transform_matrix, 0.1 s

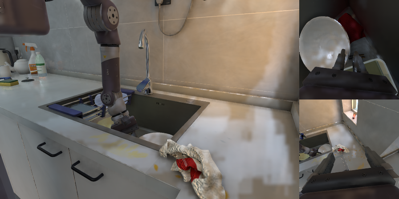R 399 40 1150, 33 80 -50, 94 -32 10, 94. L 130 446 696, 42 2 -91, -64 -70 -31, 26. Camera 490 -2 1097, -51 80 -33, 84 54 -1
right matrix: 0.079 0.941 0.329 0.399 0.503 -0.323 0.802 0.040 0.861 0.103 -0.499 1.150; gripper: 0.094
left matrix: 0.642 -0.638 0.425 0.130 -0.710 -0.704 0.017 0.446 0.288 -0.313 -0.905 0.696; gripper: 0.026

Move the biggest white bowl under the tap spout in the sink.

right matrix: 0.078 0.941 0.329 0.400 0.502 -0.323 0.803 0.040 0.861 0.102 -0.498 1.150
left matrix: 0.643 -0.638 0.424 0.141 -0.711 -0.703 0.022 0.447 0.284 -0.316 -0.905 0.674
